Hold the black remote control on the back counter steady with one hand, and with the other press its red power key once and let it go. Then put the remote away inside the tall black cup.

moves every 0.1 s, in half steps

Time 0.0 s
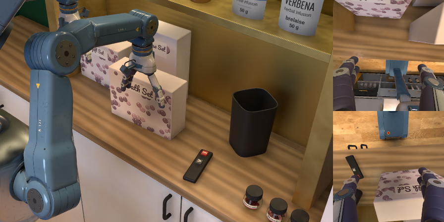C537 R485693525500600500424500565126t500425646i512574647m488574647e434622456 L423687582500600500577500436126t500575645i512426647m488426647e368620515

R496500495t500501500i500499500m500499500 L496500495
R498500491500508500500t500512500i500488500m500488500 L497496497
R506504485502522499500
R515510477503536500500t500511499i500489499m500489499
R520516471503546500500t500507499i500490499m500490499
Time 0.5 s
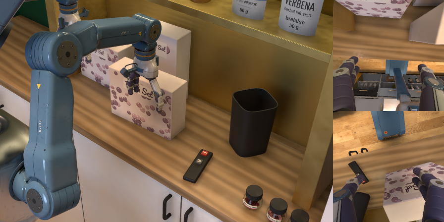C537 R488695522500600501439499579106t500438646i512561647m488561647e435622454 L423687582500600500577500436126t500575645i512426647m488426647e368620515

R525520464503556500500t500506500i500489500m500489500 L498498494
R529522460503564500500t500506500i500488500m500488500
R528524459503568500500t500506500i500488500m500488500
R530526457503572500500t500507500i500489500m500489500
R531526459503572500500t500508500i500495500m500495500
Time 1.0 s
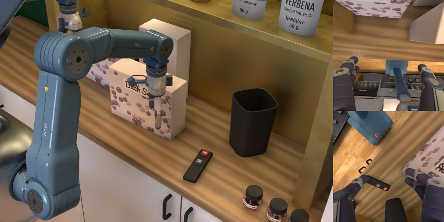C537 R497702512501600504497496600080t500447646i512544647m488544647e442619447 L423687581500600500577500436126t500575645i512426647m488426647e368620515

R531528459504572499500t500509500i500496500m500496500
R529528460504572499500t500509500
R529528460506574501500t500501500i500495500m500495500
R531528462506572501500t500512499i500486499m500486499
R529530463507572502500t500503500i500499500m500499500
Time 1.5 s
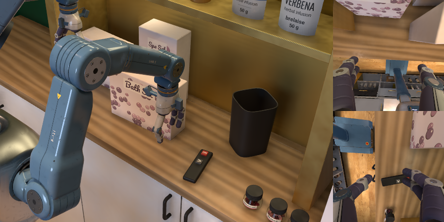C537 R506710503503600508560491579060t500458645i512536646m488536646e453618437 L423686581500600500577500436126t500575645i512426647m488426647e368620515

R530530464507572502500t500513498i500493499m500493499
R530530464507572502500t500498500i500507500m500507500 L497498497
R528530464508572501500
R528530464508574501500
R527528467508568504500
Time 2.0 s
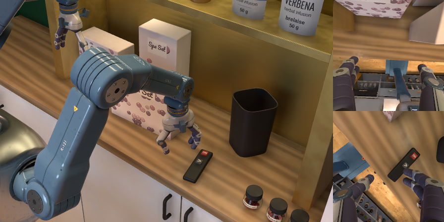C537 R514719494507599513596490524065t500459645i512541646m488541646e465620426 L423686581500600500577500436126t500575645i512426647m488426647e368620515

R526528468508564504500
R523526471507560502500
R520520473507552502500
R515518477507544502500
R512516477506540501500
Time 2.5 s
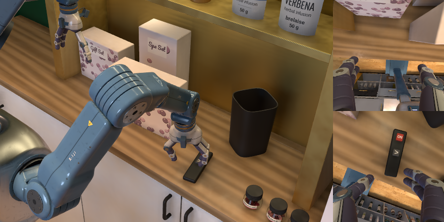C537 R520726489511598516597494476066t500458645i512541646m488541646e475624417 L423687581500600500577500436126t500575645i512426647m488426647e368620515

R511514478504534502500
R507510481504528502500
R506508485503522500500
R504506486503516500500
R501502489501510502500
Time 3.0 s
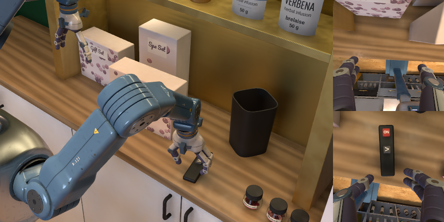C537 R522729487513598517589496456066t500458645i512541646m488541646e479627413 L423687581500600500577500436126t500575645i512426647m488426647e368620515

R500498490
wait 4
R497498490
R495498488
hold
hold
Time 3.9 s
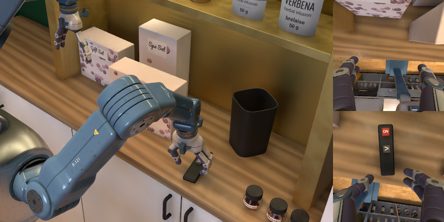C537 R522729486513598517589496455066t500458645i512541646m488541646e479627412 L423687581500600500577500436126t500575645i512426647m488426647e368620515

R500500490 Lt500499500i500501500m500501500
R499514493 Lt500488500i500512500m500512500
R499528496
R499538496499500498500 Lt500489500i500511500m500511500
R499540493 Lt500492499i500511499m500511499
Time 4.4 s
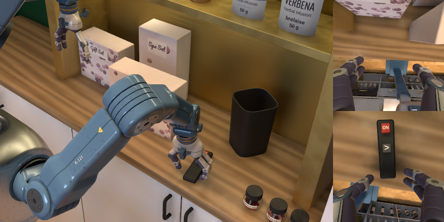C537 R523735487513598516589496455066t500458645i512541646m488541646e481628415 L423686581500600500577500436107t500563646i512439647m488439647e368620515

R499534493 Lt500494500i500511500m500511500
R498528491 Lt500494500i500511500m500511500
R497522490 Lt500494500i500512500m500512500
R497516490 Lt500493500i500505500m500505500
Lt500492500i500505500m500505500
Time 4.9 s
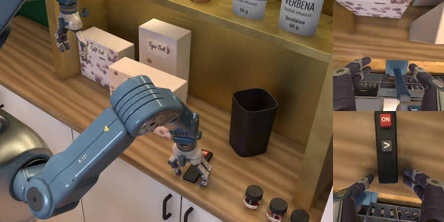C537 R523741487513598517589496455065t500459645i512541646m488541646e484631418 L423686581500600500577500436082t500553646i512453647m488453647e368620515

Lt500492500i500504500m500504500
R498504488 Lt500501500i500501500m500501500
Rt500499501 Lt500494500i500509500m500509500
Rt500499501 Lt500498500i500501500m500501500
Lt500495500i500501500m500501500
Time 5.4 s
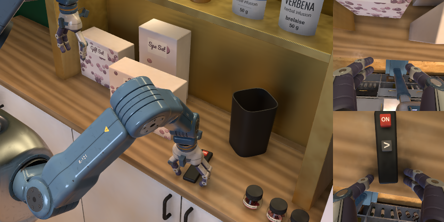C537 R523741487513598517589496455065t500459645i512541646m488541646e485631418 L423686581500600500577500436070t500546646i512459647m488459647e368620515

L498496494t500496500i500502500m500502500
Rt500498500 Lt500498500i500499500m500499500
hold
hold
R497502490t500505500i500494500m500494500
R498500491t500512500i500488500m500488500
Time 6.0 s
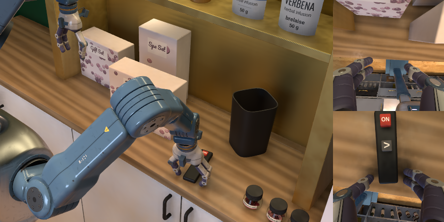C537 R523741487513598517589496455063t500459645i512539646m488539646e485631418 L423686581500600500577500436069t500544646i512458647m488458647e368620514

Ri500488500m500488500
Rt500512500i500488500m500488500
Rt500502500i500499500m500499500
Rt500509498i500493499m500494499
Rt500517495i500488497m500489497
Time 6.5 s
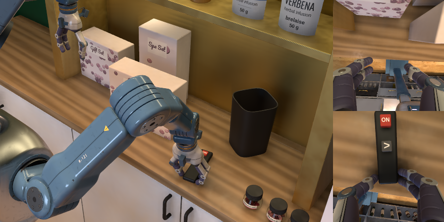C537 R523741487513598517589496455041t500470645i512528646m488528646e485631418 L423686581500600500577500436069t500544646i512458647m488458647e368620514

Rt500522493i500483496m500484496 L498500494500498500500
L506508482494490499500
Rt500521494i500483496m500483496 L514516467489480496500
L521526457483470496500
R497496490 L526532447479464497500
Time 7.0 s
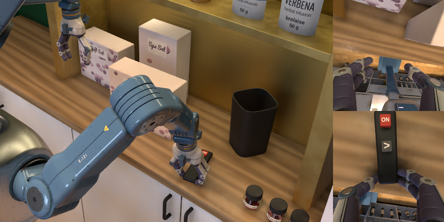C537 R523741487513598516589496455038t500472645i512527646m488527646e484631418 L427691574503600491587493451069t500544646i512458647m488458647e370620514

R495484491t500521493i500483495 L531540438473458499500
R492472494500498500500t500515496i500488497m500488497 L536542431469454497500
R483470498500494500500t500514496m500489497 L536544431467452498500
R472476500502492499500 L536544431466454500500
R457486504502486499500t500516495m500488497 L539544434462454501500
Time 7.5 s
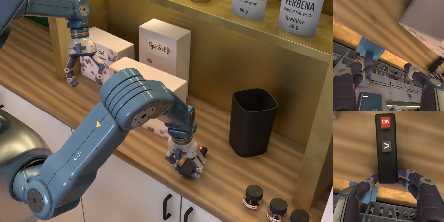C537 R518736489513598518592495460039t500471645i512527647m488527646e479627419 L438703556512593465599485496069t500544646i512458647m488458647e376622513

R445492506500478500500t500518495i500485496m500486497 L543544439460456502500
R434498505500468500500t500520493i500484495m500484496 L542544444460458502500
R430500503500462500500t500521493i500483495 L543544446459456503500
R441498504501460502500 L542540447457458504500
R455498509501458502500 L543536449457458504500
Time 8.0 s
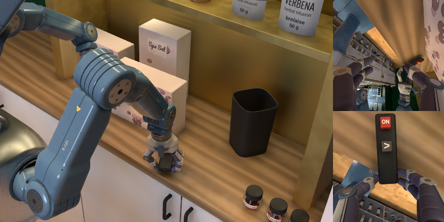C537 R502735493507598520599495491038t500472645i512527647m488527646e467620427 L451715541528575441592497539069t500544646i512458647m488458647e385628517

R471498519503454500500 L546534452455458506500
R483498527501452502500 L544530456455458506500
R492498538500448503500 L541524461458460506500
R497496547501446502500 L537520467461464506500
R496496548503448500500 L534514469462466508500
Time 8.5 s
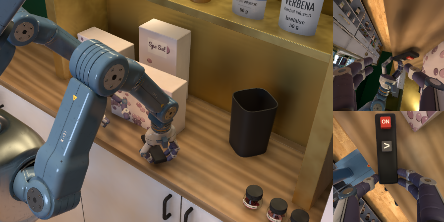C537 R499736502498598521594495533038t500472645i512527647m488527646e462621439 L462721532546555430573521565069t500544646i512458647m488458647e393635521

R493496542501454502500 L528510474467470507500
R491500536501460502500 L525506477471474506500
R490504526503468500500 L523504481475480505500
R491514518502478499500 L520508483480484504500
R495522509502488499500 L515512487484488503500
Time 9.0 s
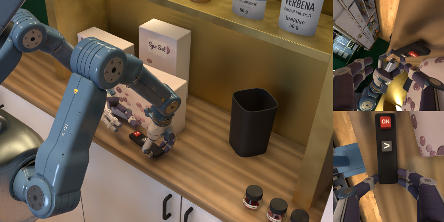C537 R497738511491598519578495563038t500472645i512527647m488527646e460624450 L470724527560539430555544571069t500544646i512458647m488458647e398640521

R495524504501494502500 L508516491490492500500
R497518500501496502500 L502516493496496501500
R497508497
L498500494
hold
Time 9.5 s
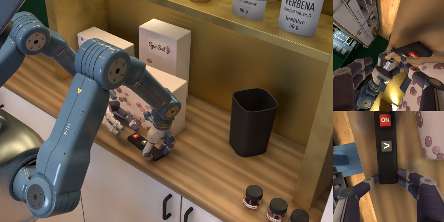C537 R497741512490598519576495565038t500472645i512527646m488527646e462626452 L471727527562537431552547571069t500544646i512458647m488458647e400642522

hold
hold
L499514496
L499528496
L499530496
L498524494
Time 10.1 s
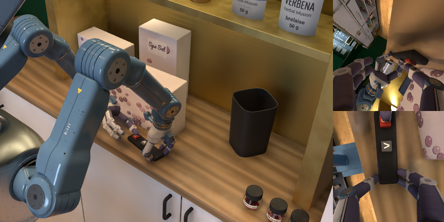C537 R497741512490598519576495565038t500472645i512527646m488527646e462626452 L472732527562537431552547571069t500544646i512458647m488458647e402645524

L498512494
hold
Lt500504500
L498502494498500501500t500505500
L498498494t500506500
L498482494t500507500
L496464495t500507500
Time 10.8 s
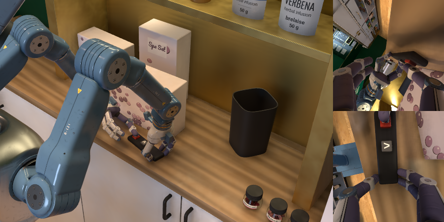C537 R497741512490598519576495565038t500472645i512527646m488527646e462626452 L471732526562537431552546572068t500543645i512458647m488458647e402645524

L489452493t500504500
R497498497 L480446491t500499500
R500484497 L465446490t500497500
R503468497500498497500 L456448487
R512456498498494491500 L453452487
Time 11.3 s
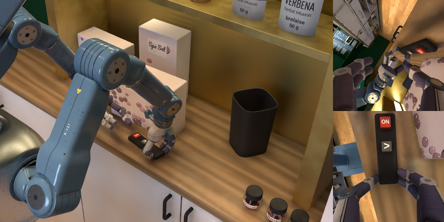C537 R497739512491598519576495565038t500472645i512527646m488527646e461625451 L465719525562537431552547572070t500545645i512458647m488458647e394635518

R522450498497492487500 L456456487
R534448498495486481500 L461462488
R544446497492480475500 L471470490
R553438498491476471500 L484482493
R556426498490474466500
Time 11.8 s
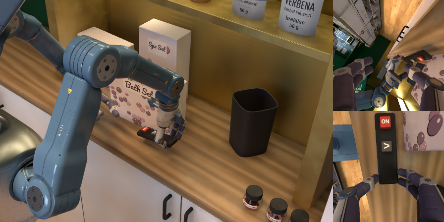C537 R508724512508599513562485577038t500472645i512527646m488527646e457622448 L456710524562537431552547572070t500544645i512458647m488458647e385627516

R553418498489470465500
R546414499490468466500
R543410498490468466500
R540410498490468466500
R538412502492468465500
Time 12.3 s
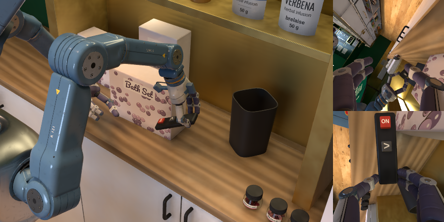C537 R523701512535593510531478593038t500472645i512527646m488527646e450619443 L456710524562537431552547571070t500544645i512458647m488458647e385627516

R539414504492468462500
R538418505492470462500
R538416508494470461500
R539418509495472463500
R540422511495472460500
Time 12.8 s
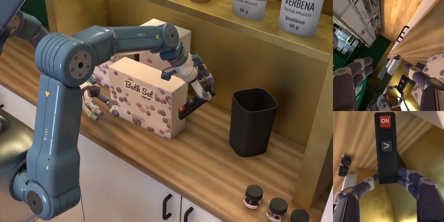C537 R535678515561577519495480598038t500472645i512527646m488527646e445616438 L456710524562537431552547571070t500544645i512458647m488458647e385627516

R541424512495472460500
R543428514495472460500
R545436517495474463500
R547450519495476465500t500520494m500483495
R549464522494476468500
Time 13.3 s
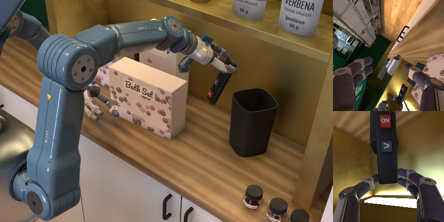C537 R548660521578553533465493593038t500472645i512527646m488527646e448616435 L456710524562537431552547571070t500544645i512458647m488458647e385627516

R549478522495478473500
R548492520496482477500
R544502518497484481500
R537508516497486487500
R529510513497490490500
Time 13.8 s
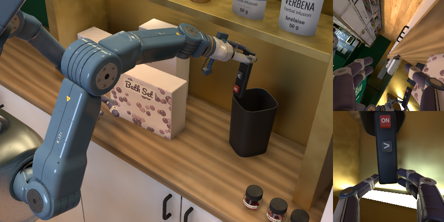C537 R562658528580539545449504586038t500472645i512527646m488527646e460619436 L456710524562537431552547571070t500544645i512458647m488458647e385627516

R520510509499494493500
R514508504501494494500
R504504499
hold
hold
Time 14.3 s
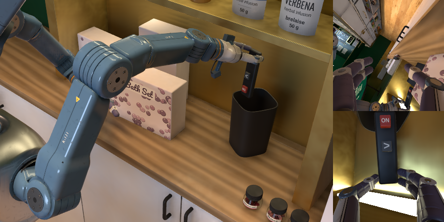C537 R566660530579537549446507584038t500472645i512527646m488527646e464621437 L456710524562537431552547571070t500544645i512458647m488458647e385627516

hold
hold
hold
R495500494
hold
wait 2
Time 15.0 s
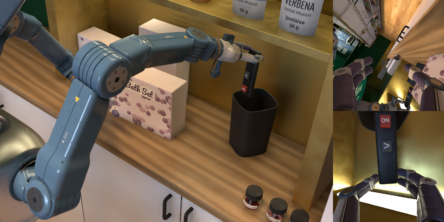C537 R566659530579537549446507584038t500472645i512527646m488527646e464621437 L456710524562537431552547571070t500544645i512458647m488458647e385627516

R500520497497502503500
R507540499494504505500
R512558498494504508500
R516570494492504512500
R518572493492504512500
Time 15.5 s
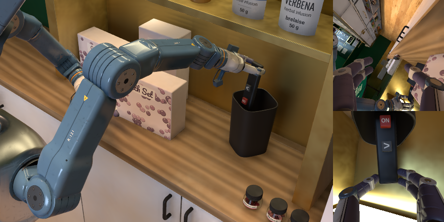C537 R570673531578545544448508585038t500472645i512527646m488527646e468625442 L456710524562537431552547571070t500544645i512458647m488458647e385627516

R516572492492504512500
R516572492490504513500
R515570493492504512500
R514566491493504511500
R512560490492504509500
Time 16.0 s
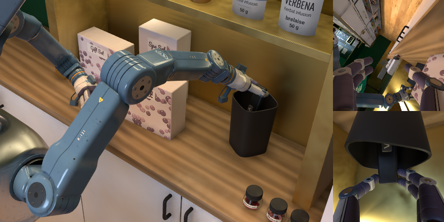C537 R576692531573558537449509586038t500472645i512527646m488527646e476632448 L456710524562537431552547571070t500544645i512458647m488458647e385627516

R508548491494502508500
R505542491495502507500
R502530490497504505500
R501522492
R496510493
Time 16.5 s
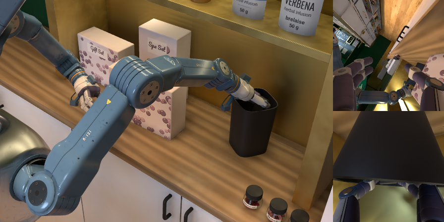C537 R578702531570563534450509586038t500472645i512527646m488527646e481637451 L456710524562537431552547571070t500544645i512458647m488458647e385627516

hold
hold
hold
R495500491t500510498i500491498m500491498
Rt500500501i500499500m500499500
Rt500498500i500502500m500502500
